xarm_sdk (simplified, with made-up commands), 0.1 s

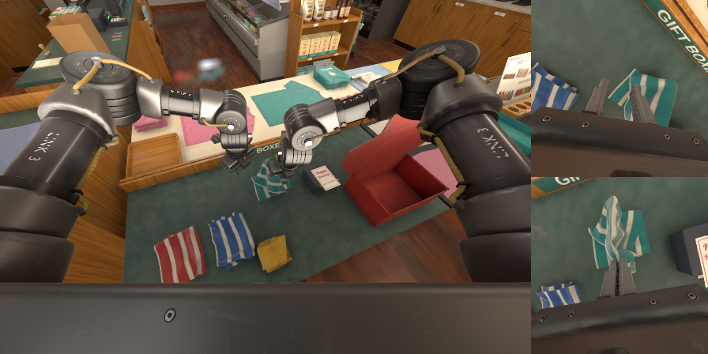R 528 -51 970, 39 13 -91, 34 -94 1, 2. L 548 98 961, 22 6 -97, 71 -69 12, 35. Base. Head 0 54. Camera 122 0 1500, 58 0 -81, 0 -100 0
right.set_servo_cartesian([528.4, -51.5, 969.8, 179.3, -24.1, 19.9])
right.set_gripper_position(18)
left.set_servo_cartesian([548.2, 97.6, 961.4, 173.1, -10.9, 47.0])
left.set_gripper_position(270)
base.move(0.0, 0.0, 0.0)
head.move(0.0, 54.4)

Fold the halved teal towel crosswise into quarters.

right.set_servo_cartesian([541.6, -48.6, 970.6, 179.8, -24.2, 19.7])
right.set_gripper_position(0)
left.set_servo_cartesian([527.2, 114.4, 961.3, 174.8, -8.3, 55.7])
base.move(0.3, 0.0, 0.0)
head.move(-0.1, 54.4)
